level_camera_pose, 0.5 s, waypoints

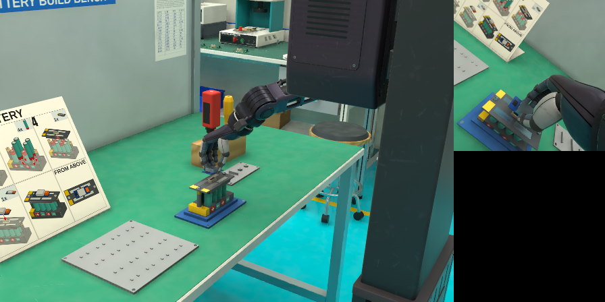R -21 489 1186, -10 99 -13, -88 -3 48, 18, tips 13 23 104, 17 54 105, 3 54 105, -10 49 102, -23 50 92. Base. Camera 605, 1 35 94, 100 -3 0
R495622546490599487412497548018t500500500i500500500m500500500r500500500l500500500 B500500500

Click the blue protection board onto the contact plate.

R495623546490599487412498548004t501527489i500483494m501492497r500496498
